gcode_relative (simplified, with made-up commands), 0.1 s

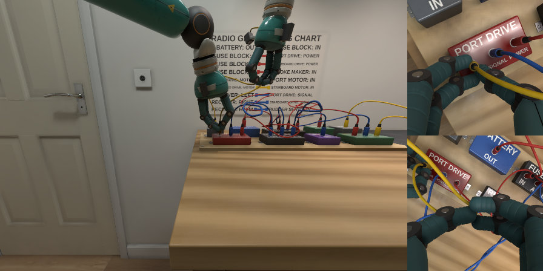R 593 -155 179, 24 8 -97, 56 -82 8, 0, tips 0 -8 129, 12 3 130, -12 3 130. L 587 -46 66, 28 -26 -92, -48 -87 10, 0, tips 0 8 145, 12 -11 147, -12 -1 144. Base. Head 0 13. Camera 190 0 124, 98 0 -22, 0 -100 0

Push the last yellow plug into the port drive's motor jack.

G4 P0
